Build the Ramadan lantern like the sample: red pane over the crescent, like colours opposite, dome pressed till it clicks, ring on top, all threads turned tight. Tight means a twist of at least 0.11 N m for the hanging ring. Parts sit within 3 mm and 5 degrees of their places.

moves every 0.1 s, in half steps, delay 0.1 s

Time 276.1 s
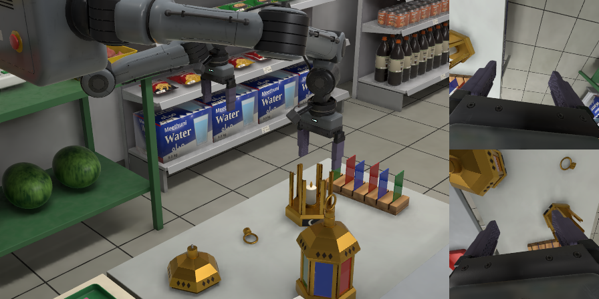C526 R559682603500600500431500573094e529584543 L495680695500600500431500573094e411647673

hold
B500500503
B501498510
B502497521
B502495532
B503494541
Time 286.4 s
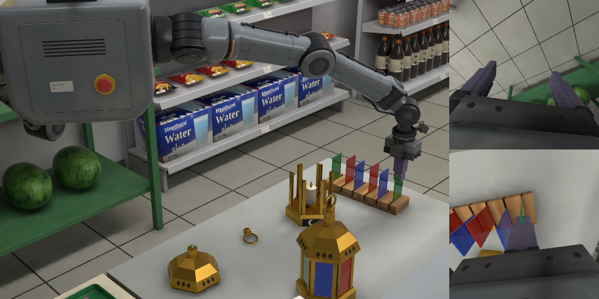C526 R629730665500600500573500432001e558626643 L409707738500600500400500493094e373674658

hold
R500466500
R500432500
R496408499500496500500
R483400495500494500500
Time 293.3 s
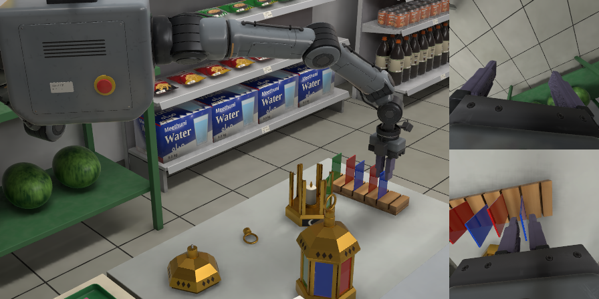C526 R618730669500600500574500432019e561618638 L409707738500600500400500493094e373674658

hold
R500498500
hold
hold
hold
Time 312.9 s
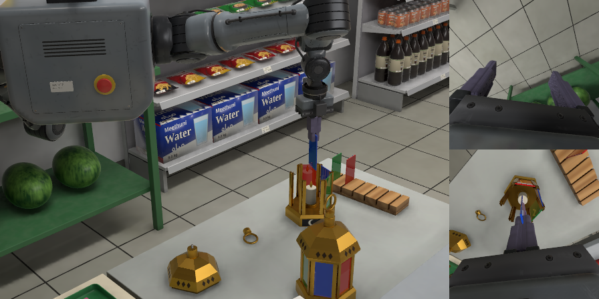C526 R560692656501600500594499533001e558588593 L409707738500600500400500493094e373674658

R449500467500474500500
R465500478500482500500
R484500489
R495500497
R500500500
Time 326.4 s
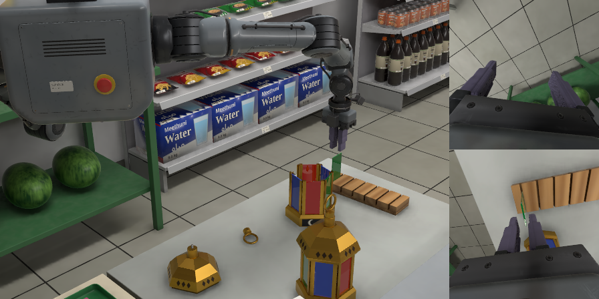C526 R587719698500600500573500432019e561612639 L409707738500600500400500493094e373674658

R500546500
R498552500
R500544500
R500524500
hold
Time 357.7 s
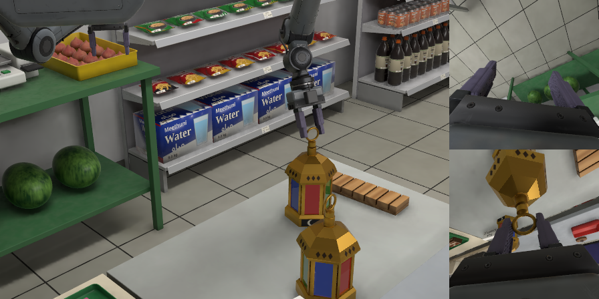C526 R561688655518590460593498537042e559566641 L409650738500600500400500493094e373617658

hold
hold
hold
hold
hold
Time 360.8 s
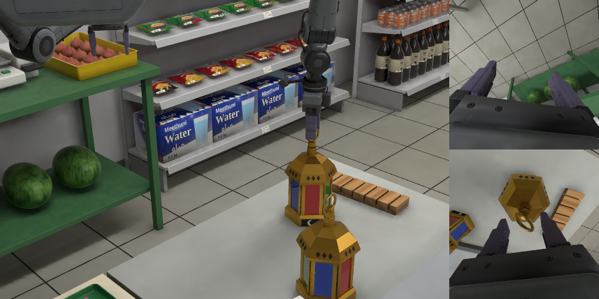C526 R561687655500600500527500596056e564549623 L409650738500600500400500493094e373617658

R500498500500500500460
R500500500500500500460
R500500502500500500461
hold
R500500500
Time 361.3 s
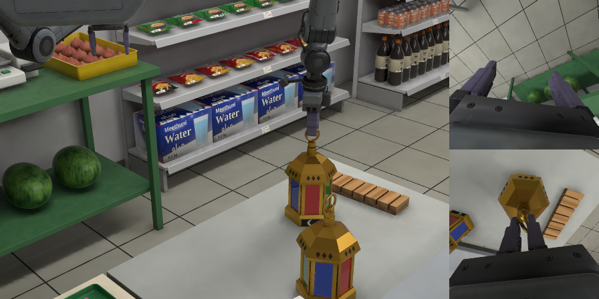C526 R561687656500600500527500596012e564549623 L409650738500600500400500493094e373617658

hold
R500502500500502500500
R500504500500516500500
R500508500500534500500
R500510500500564500500
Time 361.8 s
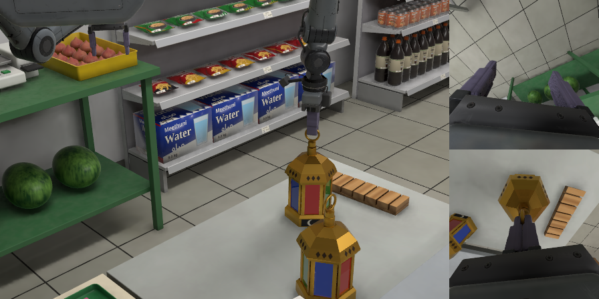C526 R561687656500600500535500594005e564549623 L409650738500600500400500493094e373617658

R500510500500590500500
R500510500500600500500
R500510500500604500500
R500510500502604500500
R500510500502604500500
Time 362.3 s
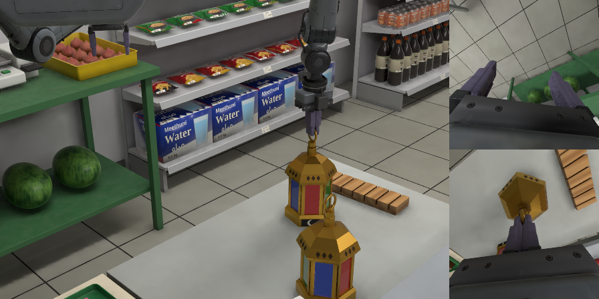C526 R561687655500600500594500534005e564549623 L409650738500600500400500493094e373617658

R500510502500604500500
R500510502500604500500
R500510500502604500500
R500510500500604498500
R500510502500604498500
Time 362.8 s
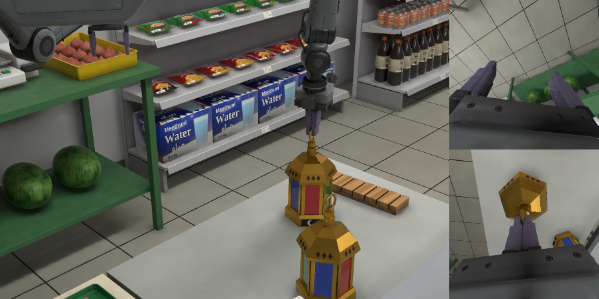C526 R561687656500600500581500441005e564549623 L409650738500600500400500493094e373617658

R500510500500604500500
R502510500500604500500e500510498 Le500500500
R502510500500604498500
R502510500500606498500
R502510500500604500500
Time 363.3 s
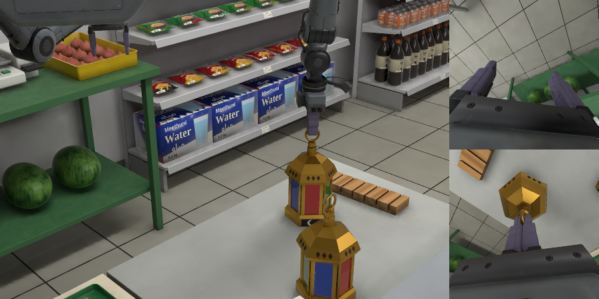C526 R561687656500600500496500400005e564550623 L409650738500600500400500493094e373617658

R502510500500604500500
R502510500500604498500
R502510500500604498500
R502510500500604500500
R502510498500604500500
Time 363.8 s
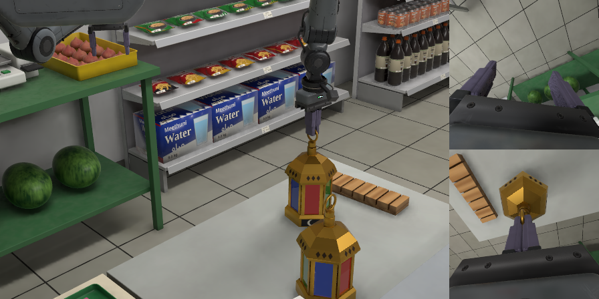C526 R561687656500600500415500448005e564550623 L409650738500600500400500493094e373617658

R500510498500604500500
R500510498500604500500
R500510498500604500500
R500510498500604500500e500510498 Le500500500
R500510498500604500500
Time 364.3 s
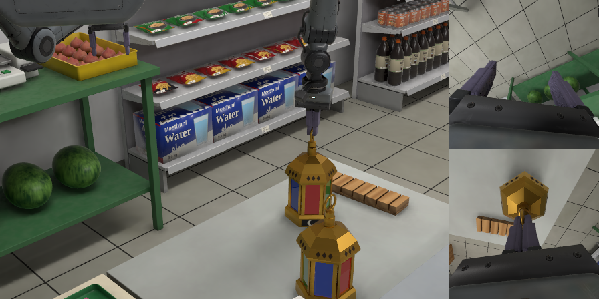C526 R561687656500600500409500542005e564549623 L409650738500600500400500493094e373617658

R500510498500604500500
R500510498500598500500
R500510498500562500500
hold
hold
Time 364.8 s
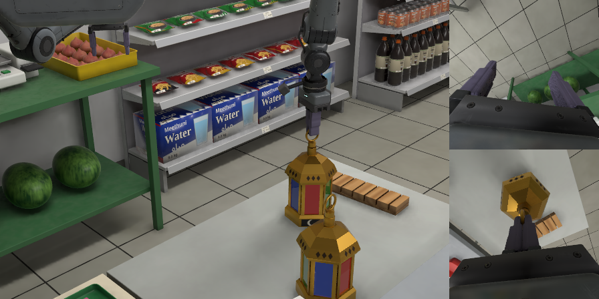C526 R561687656500600500463500593005e564550622 L409650738500600500400500493094e373617658

hold
R500510500500500500540
R500510500500500500540
R500510500500500500540
R498510498500500500540
R500502498500500500535
hold
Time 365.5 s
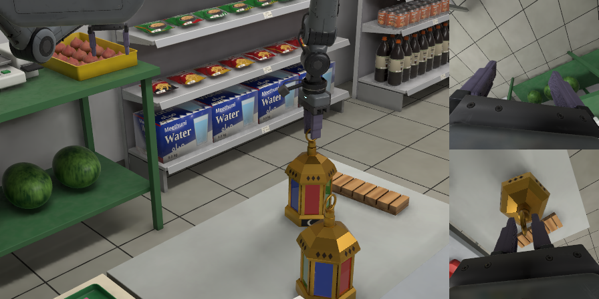C526 R561688656500600500463500593035e564551622 L409650738500600500400500493094e373617658

hold
hold
R500498500500492500500
R500494500500478500500
R500494500500452500500
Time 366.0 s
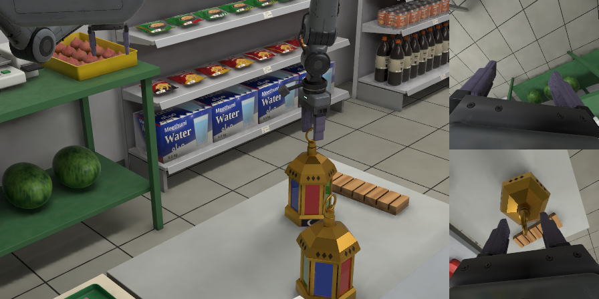C526 R561688656500600500461500592055e564551622 L409650738500600500400500493094e373617658

R500498500500422500500
R498500500500404500500
R498500500500398500500
R500500500500398500500
R500500500500398500500
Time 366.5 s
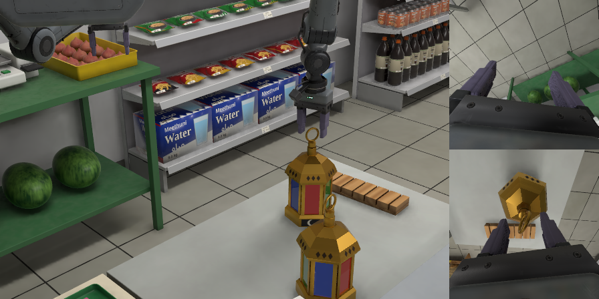C526 R561687656500600500410500543055e564550622 L409650738500600500400500493094e373617658

R500500500500398500500
R500500500500398500500
R500502500500398498500
R500502500500398498500e499504496 Le500500500
R500500500500398500500
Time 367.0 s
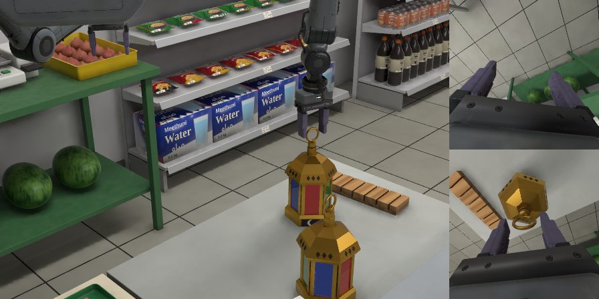C526 R561687656500600500414500449055e564549623 L409650738500600500400500493094e373617658

R500498502500398500500
R500500498500398500500
R500502500500396500500
R500500500500398500500
R500500500500398500500
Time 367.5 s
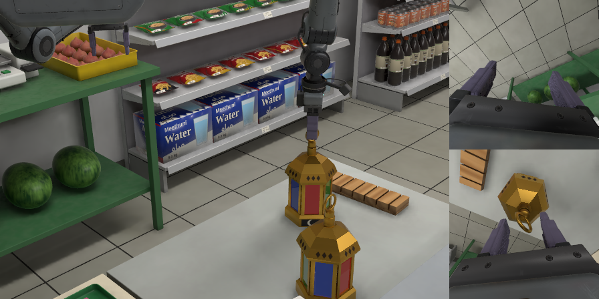C526 R561687656500600500494500400055e564550623 L409650738500600500400500493094e373617658

R500500500500398500500
R500500500500398500500
R500500500500398500500
R500500500500398500500
R500500500500398500500
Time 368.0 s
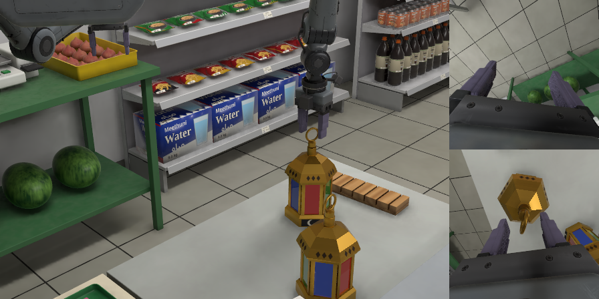C526 R561687656500600500580500439055e564549623 L409650738500600500400500493094e373617658

R500500502500398500500
R500500500500398500500
R500500500500398500500
R500500498500396500474
R500500500500398500500e501502494 Le500500500
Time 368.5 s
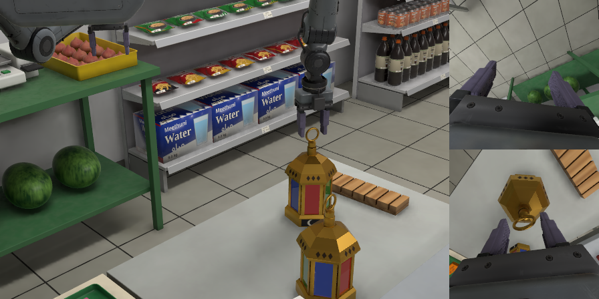C526 R561687656500600500595500532055e564549624 L409650738500600500400500493094e373617658

R500500500500398500500
R500500502500398500500
R500500498500420500500
R498500500500462500500
hold
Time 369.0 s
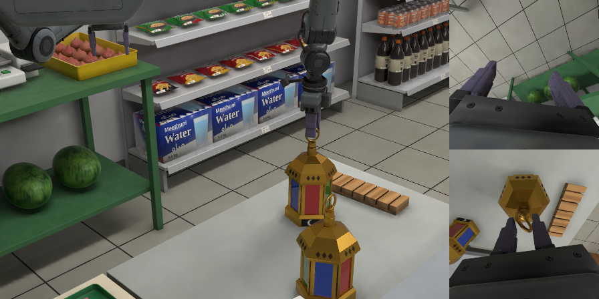C526 R561687656500600500532500595029e564549624 L409650738500600500400500493094e373617658

hold
R500500500500500500470
hold
hold
hold
hold
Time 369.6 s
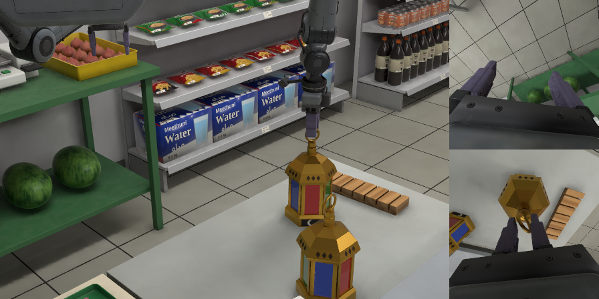C526 R561687656500600500528500596018e564549624 L409650738500600500400500493094e373617658

hold
hold
hold
R500504500500508500500
R500508500500524500500
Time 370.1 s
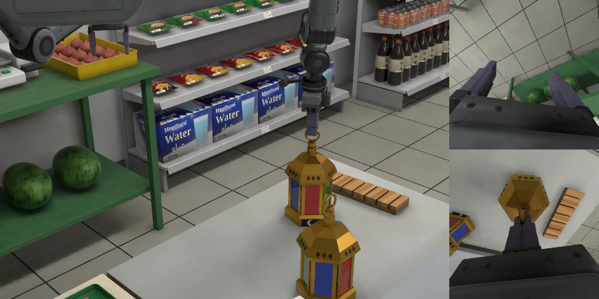C526 R561687656500600500529500596005e564549624 L409650738500600500400500493094e373617658

R500510500500550500500
R500510500500578500500
R500510500500596500500
R500510500500604500500
R500510500500606500500
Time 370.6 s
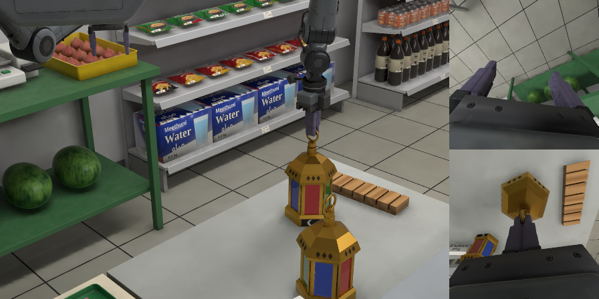C526 R561687656500600500575500566005e564549624 L409650738500600500400500493094e373617658

R500510500502604500500
R500510500502604500500
R500510500500604500500
R500510500500604500500
R500510500502604500500
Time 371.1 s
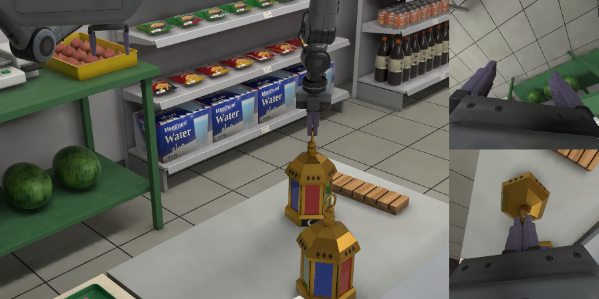C526 R561687656500600500597500474005e564549624 L409650738500600500400500493094e373617658

R500510500500604500500
R500510500500604498500
R500510500500604498500
R500510500500604500500e500510498 Le500500500
R500510500500604498500
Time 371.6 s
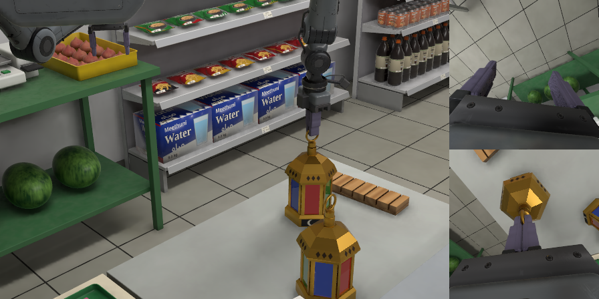C526 R561687656500600500532500405005e564549624 L409650738500600500400500493094e373617658

R500510500500604498500
R500510500500604500500
R500510500500604500500
R498510500500604498500
R500510500500604498500
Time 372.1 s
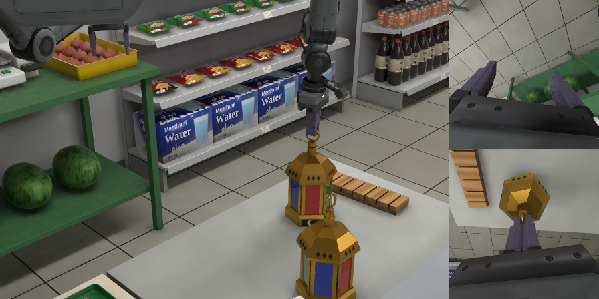C526 R561687656500600500439500421005e564550623 L409650738500600500400500493094e373617658

R500510500500604500500
R500510500500606500500
R500510500500604500500
R500510500500604500500
R500512500500604500500
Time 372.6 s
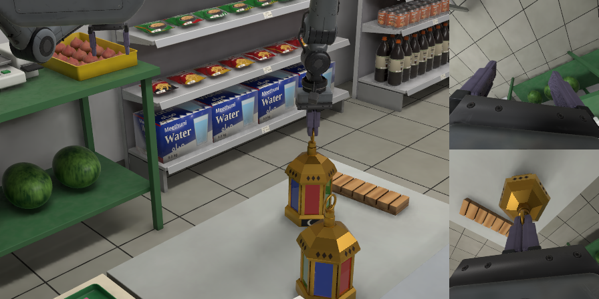C526 R561687656500600500400500507005e564550623 L409650738500600500400500493094e373617658

R500512500500604500500
R500512500500604500500e500512500 Le498500500
R500512500500604500500
R500512500500582500500
R500512500500540500500
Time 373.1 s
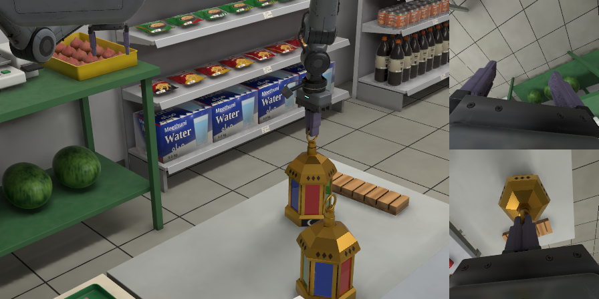C526 R561687656500600500450500587005e564550622 L409650738500600500400500493094e373617658

hold
hold
R500512500500500500540
R500512500500500500540
R500512500500500500540
R500508500500500500540
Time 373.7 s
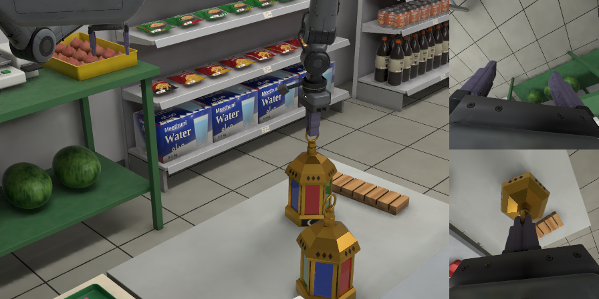C526 R561688656500600500466500594010e564550622 L409650738500600500400500493094e373617658

R502500500500500500531
hold
R498500500
hold
hold
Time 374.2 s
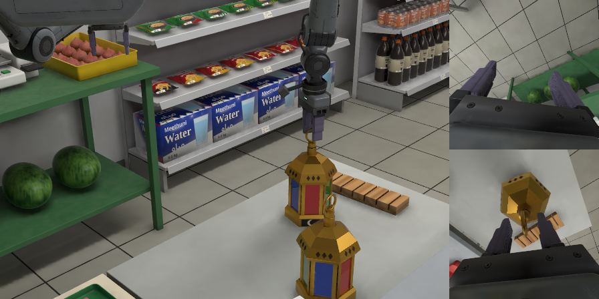C526 R561689656500600500466500594053e564551623 L409650738500600500400500493094e373617658

hold
R500500500500498500500
R500496500500484500500
R500492500500466500500
R502494500500438500500
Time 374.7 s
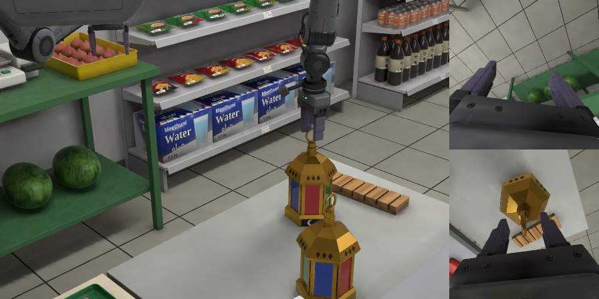C526 R561688656500600500458500591056e564551623 L409650738500600500400500493094e373617658

R500498500500412500500
R500500500500400500500
R500502500500396500500
R500502500500398500500
R500500500500398500500
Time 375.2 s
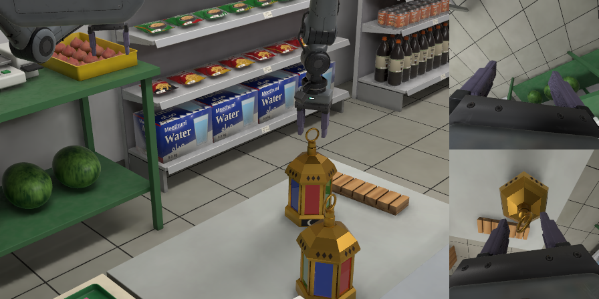C526 R561688656500600500404500526056e564550623 L409650738500600500400500493094e373617658

R500500500500398500500
R500500500500398500500
R500500500500398500500
R500500502500398500500
R500500500500398500500
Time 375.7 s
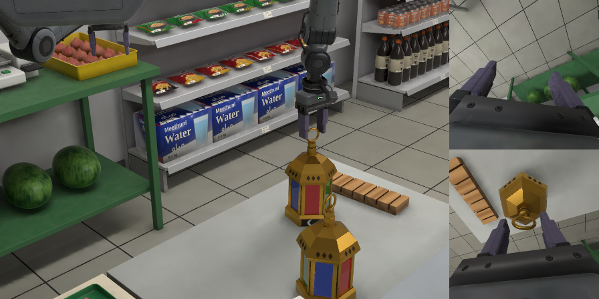C526 R561687656500600500424500435056e564550623 L409650738500600500400500493094e373617658

R500500500500398500500
R500500500500398500500e501502494 Le500500500
R500500502502398500500
R500500502502398500500
R499500496500396498500
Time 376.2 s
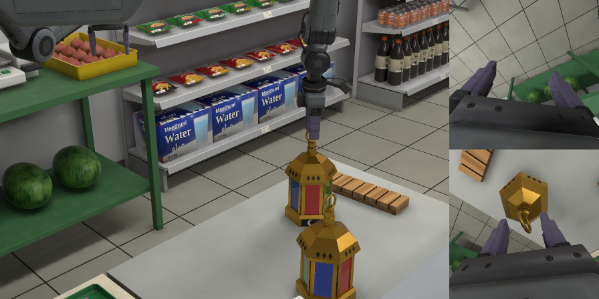C526 R561687656500600500511500401056e564550623 L409650738500600500400500493094e373617658

R500500500500398500500
R500500500500398500500
R500500500500398500500
R500500500500398500500
R500500500500398500500
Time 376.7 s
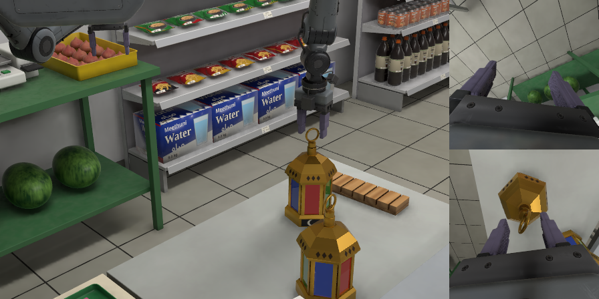C526 R561687656500600500589500454056e564549624 L409650738500600500400500493094e373617658

R500500500500398500500
R500502500500398500500
R500500502500396500474
R500500500500396500500
R500500500500398500500
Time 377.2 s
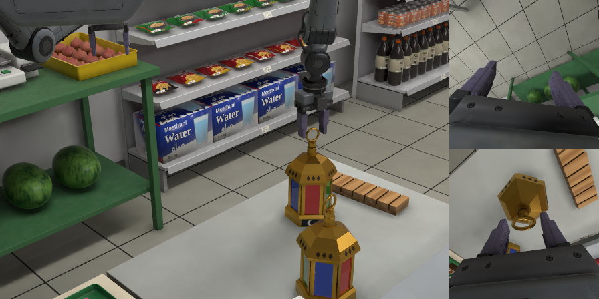C526 R561687656500600500587500548056e564549624 L409650738500600500400500493094e373617658

R500500498500398500500
R500500500500404500500
R500502500500442500470
R498500500500480500500
R500500500
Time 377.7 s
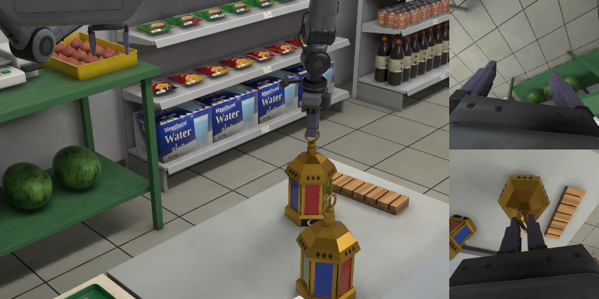C526 R561688656500600500531500595009e564549625 L409650738500600500400500493094e373617658

hold
R500500500500504500500
R500504500500516500500
R500508500500534500500
R500508500500564500500
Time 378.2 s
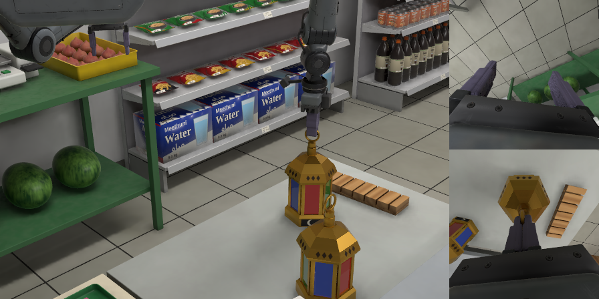C526 R561688656500600500539500592005e564549625 L409650738500600500400500493094e373617658

R500508500500590500500
R500508500500600500500
R500508500500604500500e499510496 Le498500500
R500508500500604500500
R500508500500604500500
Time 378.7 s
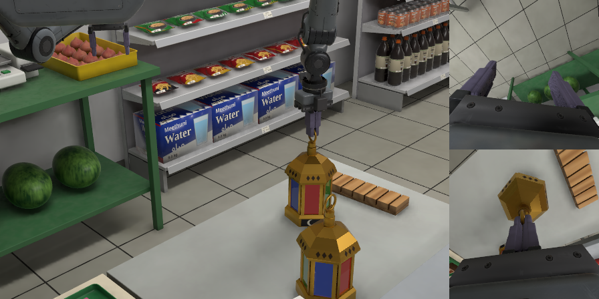C526 R561688656500600500595500531005e564549624 L409650738500600500400500493094e373617658

R500508500500604500500
R500508500500604500500
R500508500500604500500
R500508500500604500500
R500508500500604500500
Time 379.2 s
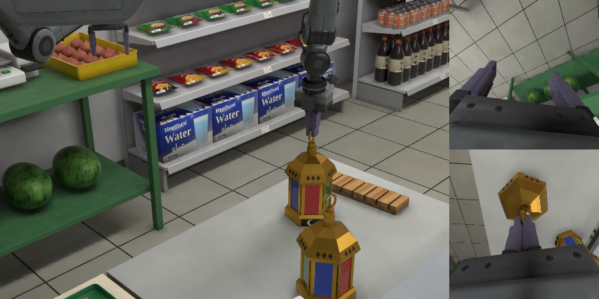C526 R561688656500600500579500438005e564550624 L409650738500600500400500493094e373617659

R500510500500604500500
R500510500500604500500
R500510500500604500500
R500510500500604500500
R500510500500604500500
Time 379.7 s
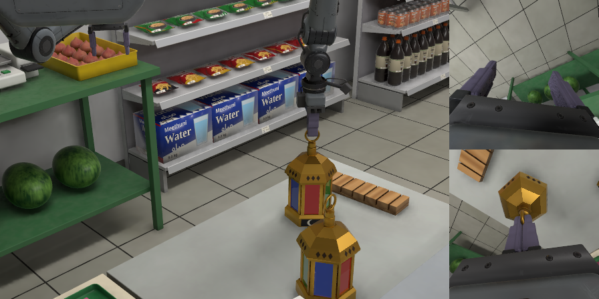C526 R561688656500600500493500400005e564550624 L409650738500600500400500493094e373617659

R500510500500604500500
R500510500500604500500
R500510500500604500500
R500510500500604500500e500510498 Le498500500
R500510500500604500500
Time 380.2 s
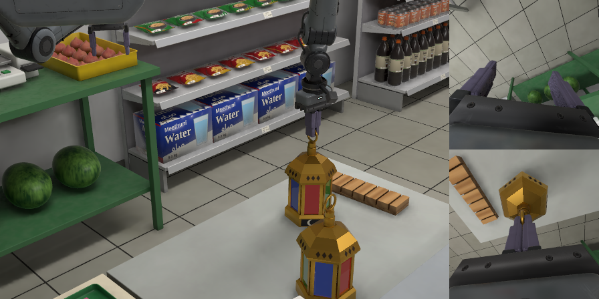C526 R561688656500600500413500450005e564550624 L409650738500600500400500493094e373617659

R500510500500604500500
R500510500500604500500
R500510500500604500500
R500510500500604500500
R500510500500604500500
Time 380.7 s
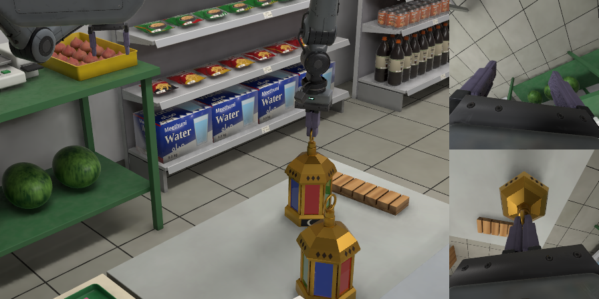C526 R561688656500600500410500544005e564550623 L409650738500600500400500493094e373617659

R500510500500604500500
R500510500500596500500
R500510500500560500500
R500510500500522500500
hold
